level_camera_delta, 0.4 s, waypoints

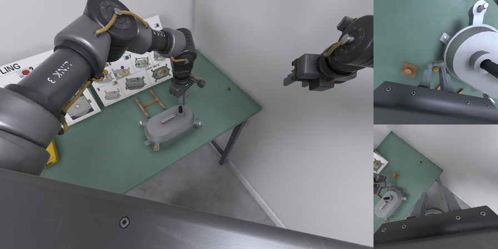R 308 340 360, 4 86 50, 100 1 -9, 41. L -20 601 522, 0 100 0, -60 0 -80, 19. Base. Head 11 57. Camera 677, 0 84 54, 100 0 0

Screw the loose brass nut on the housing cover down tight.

R500500500 L500500500500444500500 B500500500
